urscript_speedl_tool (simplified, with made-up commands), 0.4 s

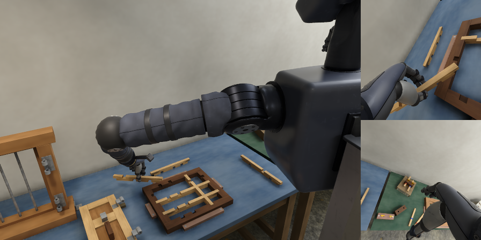R 619 167 995, 0 100 0, -13 0 99, 96, tips 15 -12 123, 21 106 124, 4 106 125, -13 107 122, -28 104 102. L -208 687 891, 0 100 0, -16 0 -99, 11, tips 15 -33 125, 23 -59 125, 6 -59 125, -10 -41 61, -22 -41 55. Base. Camera 1653, -1 41 91, 100 4 0

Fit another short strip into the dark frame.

right: speedl(in_tool([0.000, 0.000, 0.000, 0.00, 0.00, 0.00]), a=5)
right: rq_move(0)
right: set_thumb([0.000, 0.000, 0.000])
right: set_index([0.000, 0.000, 0.000])
right: set_middle([0.000, 0.000, 0.000])
right: set_ring([0.000, 0.000, 0.000])
right: set_little([0.000, 0.000, 0.000])
left: speedl(in_tool([0.120, 0.057, 0.001, 0.00, -0.01, 0.70]), a=5)
left: rq_move(255)
left: set_thumb([-0.003, 0.001, -0.002])
left: set_index([0.000, 0.000, 0.000])
left: set_middle([0.000, 0.000, 0.000])
left: set_ring([0.000, -0.003, -0.003])
left: set_little([0.000, 0.000, 0.000])
set_base([0.000, 0.000, 0.000])
